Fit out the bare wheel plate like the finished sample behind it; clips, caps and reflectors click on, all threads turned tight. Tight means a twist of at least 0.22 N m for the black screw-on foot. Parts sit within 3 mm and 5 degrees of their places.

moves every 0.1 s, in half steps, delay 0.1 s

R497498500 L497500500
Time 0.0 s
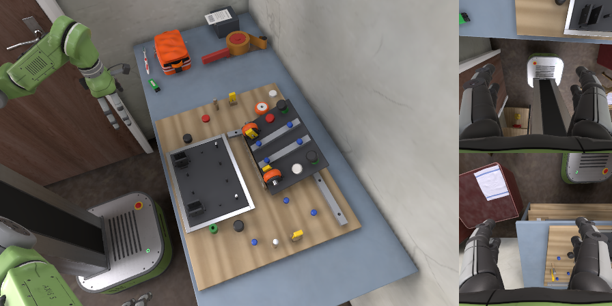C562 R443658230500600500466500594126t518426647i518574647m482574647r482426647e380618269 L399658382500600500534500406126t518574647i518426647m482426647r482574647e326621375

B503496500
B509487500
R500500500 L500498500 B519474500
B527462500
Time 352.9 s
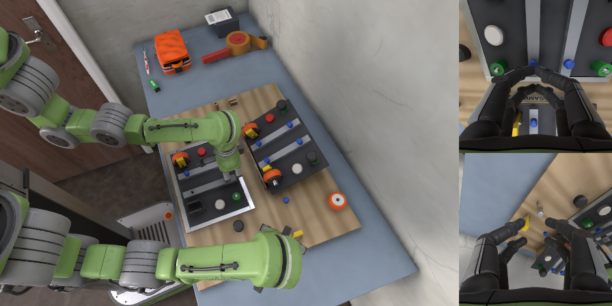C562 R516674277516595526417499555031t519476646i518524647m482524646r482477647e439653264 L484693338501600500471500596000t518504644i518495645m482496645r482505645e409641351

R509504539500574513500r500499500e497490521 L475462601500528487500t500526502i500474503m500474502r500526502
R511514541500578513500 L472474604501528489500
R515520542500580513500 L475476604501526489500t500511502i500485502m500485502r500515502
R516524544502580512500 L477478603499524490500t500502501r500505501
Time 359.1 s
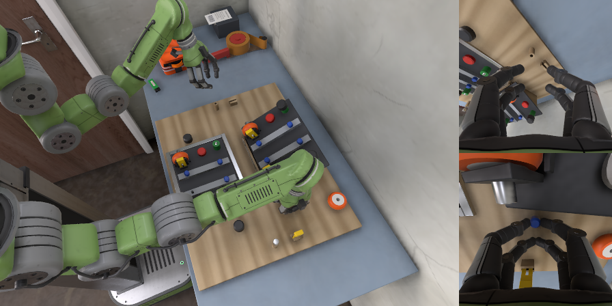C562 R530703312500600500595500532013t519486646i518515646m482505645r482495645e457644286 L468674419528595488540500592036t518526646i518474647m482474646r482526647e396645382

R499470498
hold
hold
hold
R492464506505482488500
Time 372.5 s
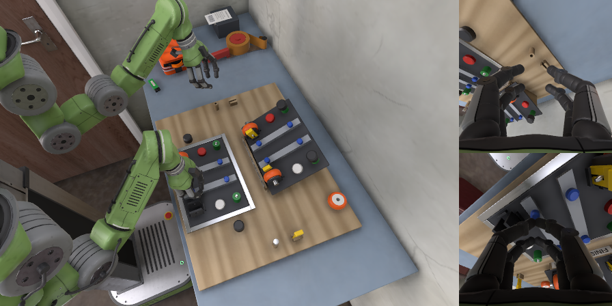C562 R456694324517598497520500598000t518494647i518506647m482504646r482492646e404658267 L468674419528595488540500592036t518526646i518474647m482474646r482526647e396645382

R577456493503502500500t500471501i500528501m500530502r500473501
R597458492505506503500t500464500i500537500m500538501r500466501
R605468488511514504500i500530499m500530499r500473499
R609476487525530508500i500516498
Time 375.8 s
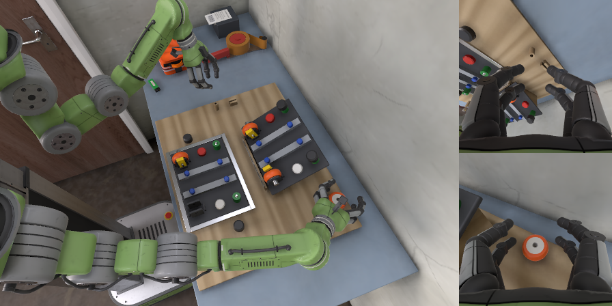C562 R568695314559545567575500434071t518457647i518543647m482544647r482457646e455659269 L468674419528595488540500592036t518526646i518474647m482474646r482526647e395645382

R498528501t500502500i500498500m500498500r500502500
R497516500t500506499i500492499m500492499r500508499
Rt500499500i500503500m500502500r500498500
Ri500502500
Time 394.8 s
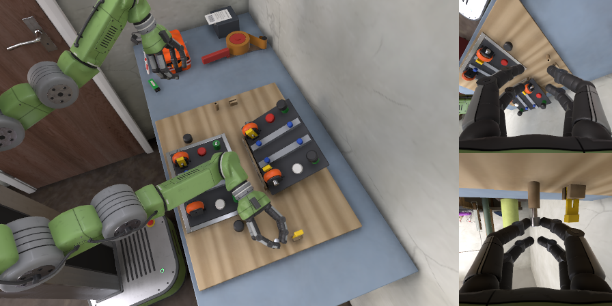C562 R516690282553531421583500556013t518486648i518515648m482510647r482490647e425640290 L444652411528595487540500592036t518526646i518474647m482474646r482526647e372623373

Rt500509496i500487495m500491495r500509495
Rt500522490i500470485m500475485r500525485
Rt500532481i500457472m500463471r500537471
Rt500534479i500455468m500461469r500539469
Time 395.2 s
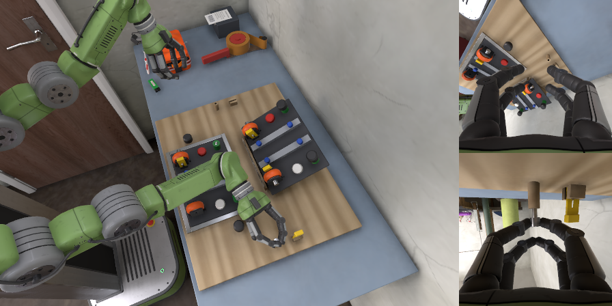C562 R516690282553531421583500556008t518488647i518513647m482505645r482495645e425640290 L444652411528595487540500592036t518526646i518474647m482474646r482526647e372623373

hold
hold
Rt501532480
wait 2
R499492498
R499482498
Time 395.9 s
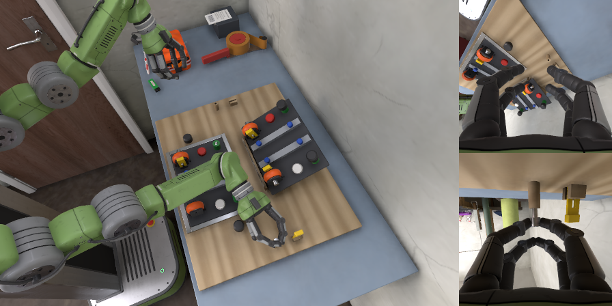C562 R516690281553531421583500556008t519489647i518513646m482505645r482496645e425640290 L444652411528595487540500592036t518526646i518474647m482474646r482526647e372623373

R499468498
R499458498
R499454498
R499458498
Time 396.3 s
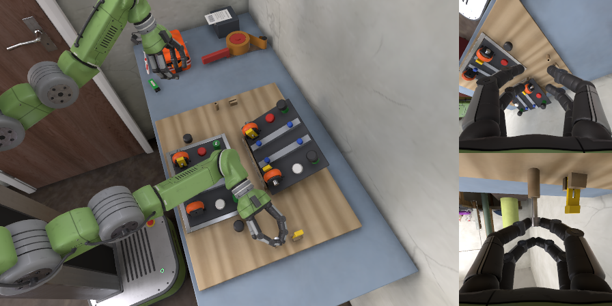C562 R516684282553531421583500556008t519489646i518513646m482505645r482496645e422640288 L444652411528595487540500592036t518526646i518474647m482474646r482526647e372623373

R499472498
R499488498500502500500
hold
hold
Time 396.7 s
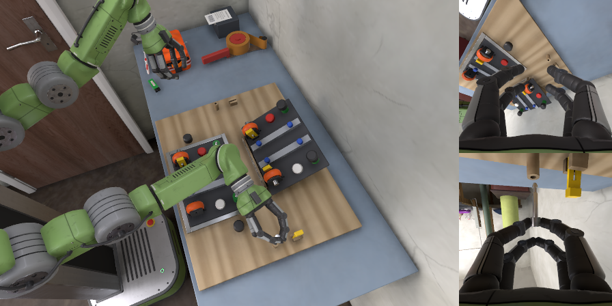C562 R516679282553531421583500555008t519489646i518513646m482505645r482496645e422639288 L444652411528595487540500592036t518526646i518474647m482474646r482526647e372623373

R480494498517506512500
R462488498535510523500
R449492498546514530500
R442506496548514533500
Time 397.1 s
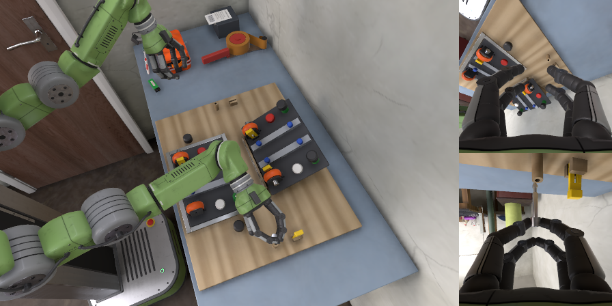C562 R513679282547543423585500553008t519489646i518513646m482505645r482496645e420638286 L444652411528595487540500592036t518526646i518474647m482474646r482526647e372622373

R439514496549516534500
R439520496549516534500
R438522497549516534500
R435526497549516534500
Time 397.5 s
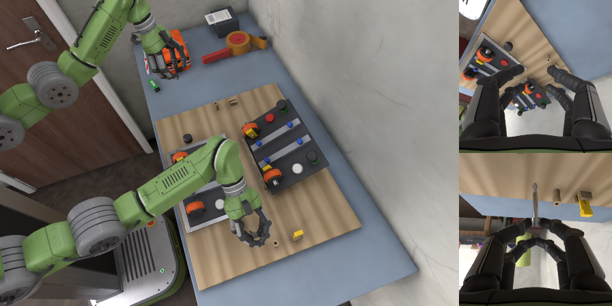C562 R501682282527575440589503545008t519489646i518513646m482505645r482496645e417635280 L444652411528595487540500592036t518526646i518474647m482474646r482526647e372622373

R432526497549516534500
R431528495551516536500
R431530495551516536500
R432532497549516534500t499532480i501455468
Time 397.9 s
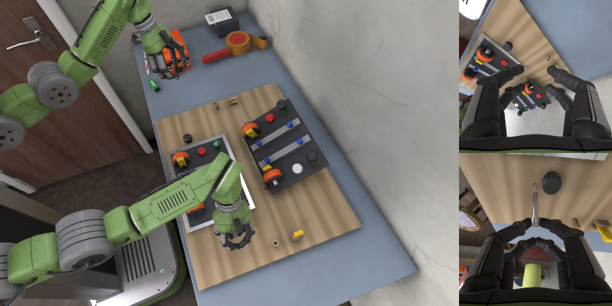C562 R485689283499596472592511537008t519489646i518513646m482505645r482496645e413631271 L444652411528595487540500592036t518526646i518474647m482474646r482526647e372623373

R433534498548516536500i501455468
R435534500548516536500i501455468
R437534503547516534500i501455468
R444532508542514528500i501455468
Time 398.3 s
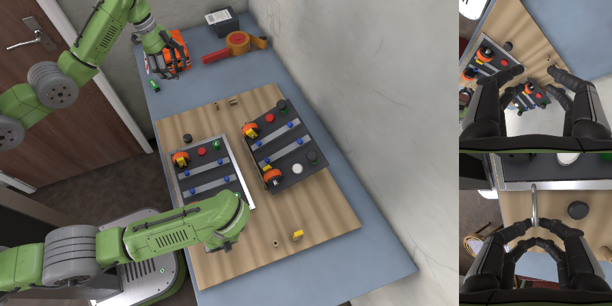C562 R471696284476597506592521533008t518489646i518513646m482505645r482496645e411630264 L444652411528595487540500592036t518526646i518474647m482474646r482526647e372623373

R459526511528508518500i501455468
R473518512i501455468
R486508509i501455468
R493502504i501455468
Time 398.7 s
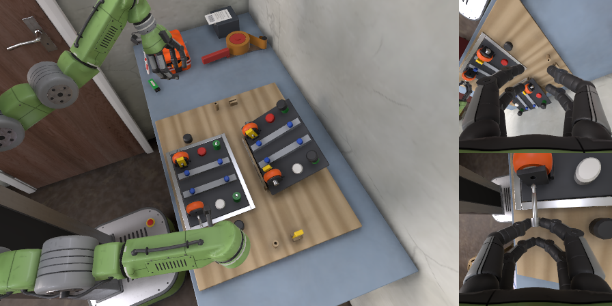C562 R464700286466591523591526532008t518489646i518513646m482505645r482496645e410631262 L444652410528595487540500592036t518526646i518474647m482474646r482526647e372623373

Ri501455468
Ri501455468e503516500
Ri501455468
Ri501455468
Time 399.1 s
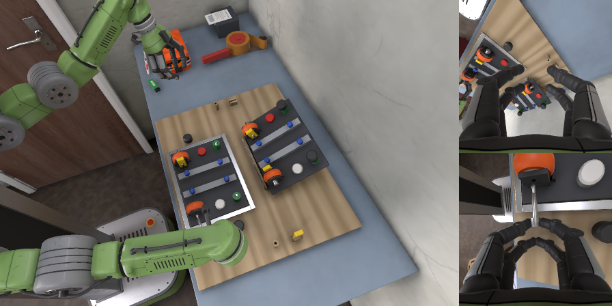C562 R464701287466591523591526532008t518489646i518513646m482505645r482496645e409631262 L444652411528595487540500592036t518526646i518474647m482474646r482526647e372623373

Ri501455468
Ri501455468
Ri501455468
R498498501i501455468
R497498503i501455468
R497496505500502500500i501455468
R495498507i501455468
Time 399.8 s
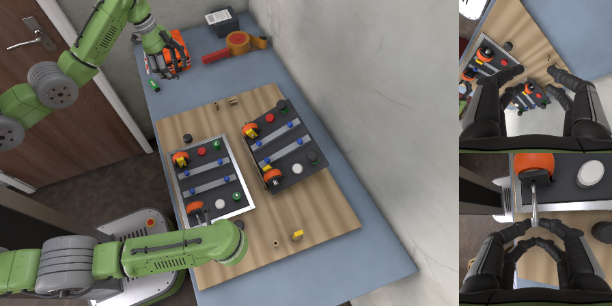C562 R463701287466591523591526532008t518489646i518513646m482505645r482496645e409632262 L444652411528595487540500592036t518526646i518474647m482474646r482526647e372623373

R495498509i501455468
R495500509
R497498505
hold
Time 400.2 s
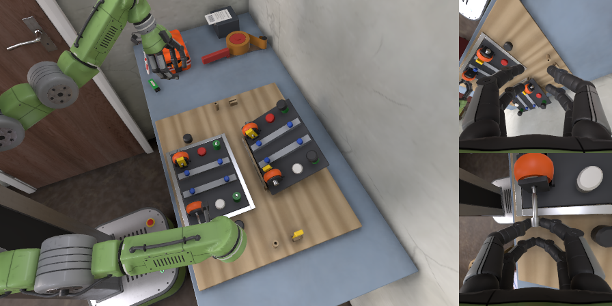C562 R463701289466591523591526531008t518489646i518513647m482505645r482496645e408632263 L444652411528595487540500592036t518526646i518474647m482474646r482526647e372623373

hold
R497498505
R493498511
R493498514
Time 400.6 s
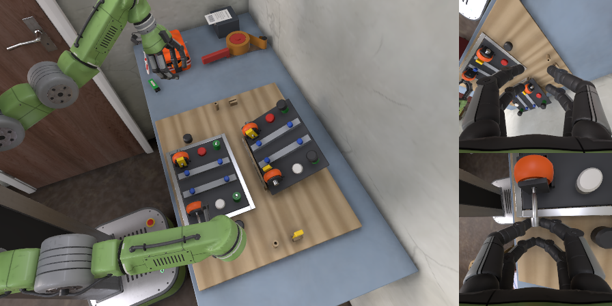C562 R463701290466591523592526531008t518489646i518513647m482505645r482496645e408632263 L444652411528595487540500592036t518526646i518474647m482474646r482526647e372623373

R495498509
hold
hold
hold
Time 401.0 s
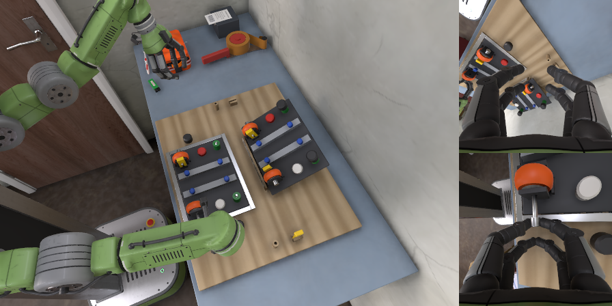C562 R462701292466591523592526531008t518489646i518513647m482505645r482496645e408632263 L444652411528595487540500592036t518526646i518474647m482474646r482526647e372623373

R495500507
R493500514
R493498516
R493498514
R493498511
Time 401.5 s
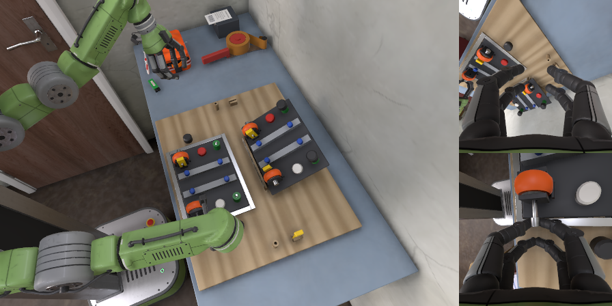C562 R461701294466591523591526531008t518489646i518513647m482505645r482496645e407632264 L444652411528595487540500592036t518526646i518474647m482474646r482526647e372623373

R495500509
hold
hold
hold
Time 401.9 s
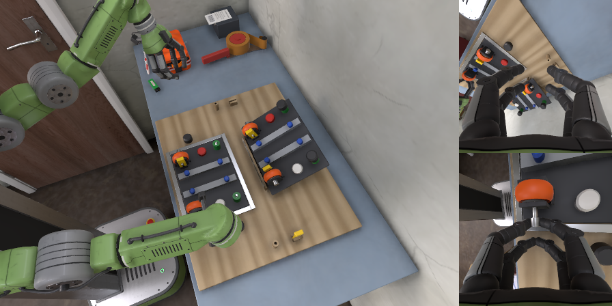C562 R461701296466591523592526531008t518489646i518513646m482505645r482496645e407632264 L444652411528595487540500592036t518526646i518474647m482474646r482526647e372623373

R495498507
R492498512
R493498514
R495498509
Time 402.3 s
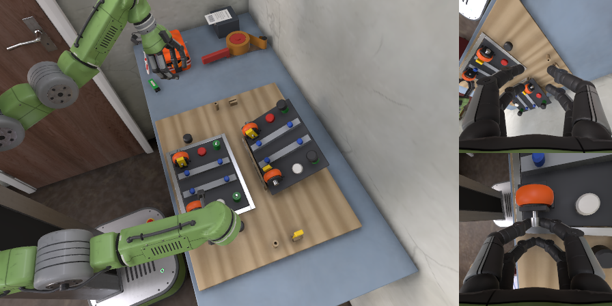C562 R460701298466591523592526531008t518489646i518513647m482505645r482496645e407632265 L444652411528595487540500592036t518526646i518474647m482474646r482526647e372623373

R497498505
hold
hold
hold
R495500504
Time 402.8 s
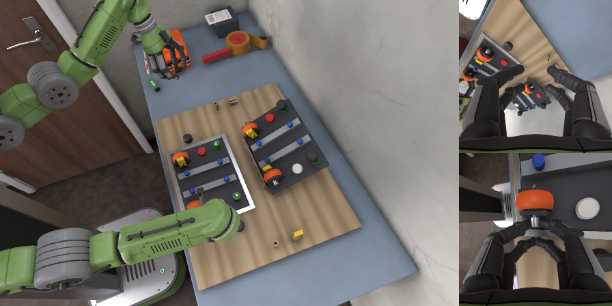C562 R460701299466591523592526531008t518489646i518513647m482505645r482496645e407631265 L444652411528595487540500592036t518526646i518474647m482474646r482526647e372623373

R495500507
R497498505
hold
hold
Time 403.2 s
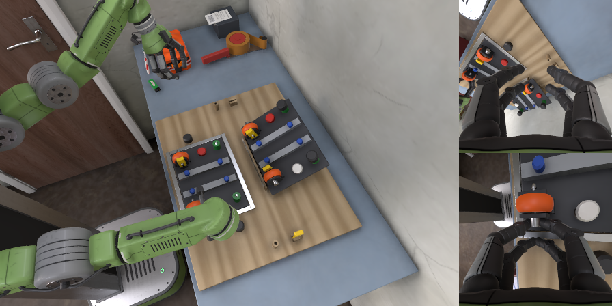C562 R459701300466591523591526531008t518489646i518513647m482505645r482496645e407632265 L444652411528595487540500592036t518526646i518474647m482474646r482526647e372623373

Rt500525486i501464478m500469479r500530479
Rt500509497i500486495m500488495r500512495
Rt500499500i500500501m500501500r500500501
Rt500499500i500501500r500499500
Rt500499499i500501499m500501499r500499499
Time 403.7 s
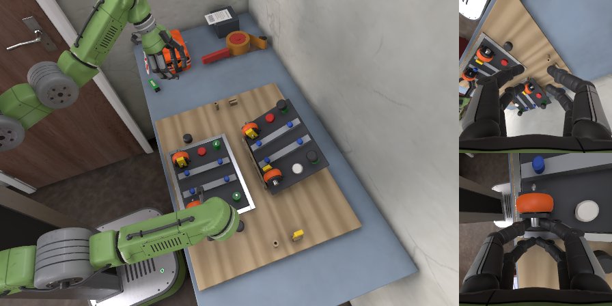C562 R459701300466591523592526531012t518486647i518514648m482507646r482494646e407631265 L444652411528595487540500592036t518526646i518474647m482474646r482526647e372623373

Rt500499499i500502499m500501499r500498499
Rt500495499i500505499m500506500r500493500
Rt501491500i500508500m500511501r500488501
Rt501494500i500509500m500511501
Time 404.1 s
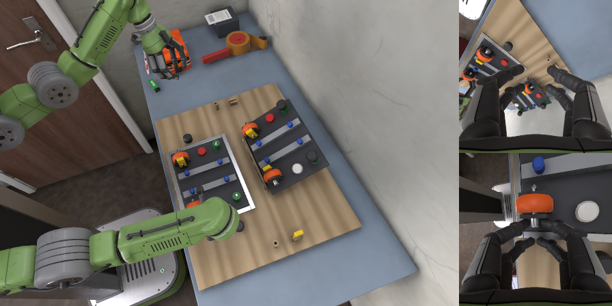C562 R459701300466591523591526531018t518483646i518517646m482511645r482489645e407631265 L444652411528595487540500592036t518526646i518474647m482474646r482526647e372623373

R497500500t500499500i500507500r500493501
Rt500501500i500505500
Rr500498500
Ri500501500r500500499
Rt500504499i500494499m500494498r500506498
